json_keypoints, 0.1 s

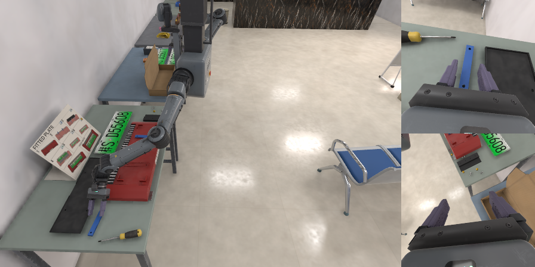R 241 -401 367, 10 64 -77, 99 -15 0, 94. L 346 860 45, -7 77 -63, 100 8 0, 48. Base. Camera -262 1365 1100, 12 -75 -66, -99 -17 1
{"right": {"points": [229.2, -477.4, 459.3, 184.4, -392.7, 367.3, 297.1, -409.4, 367.6]}, "left": {"points": [354.2, 767.6, 120.5, 380.1, 862.9, 44.4, 312.6, 857.4, 44.7]}, "base": [0.0, 0.0, 0.000]}

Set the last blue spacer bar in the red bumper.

{"right": {"points": [229.2, -477.3, 459.3, 184.3, -392.6, 367.3, 297.1, -409.3, 367.5]}, "left": {"points": [351.6, 779.1, 111.6, 379.0, 874.0, 35.5, 311.5, 869.5, 35.6]}}
